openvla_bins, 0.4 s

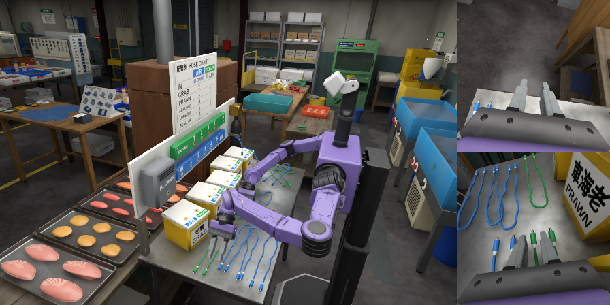R 64 312 1453, -31 88 -37, -92 -19 34, 28. L -48 375 1005, -26 94 -21, -93 -18 33, 28. Base. Camera 929, 3 -90 -43

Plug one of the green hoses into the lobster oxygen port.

127 133 128 128 128 128 75 128 128 128 128 128 128 77 128 128 128
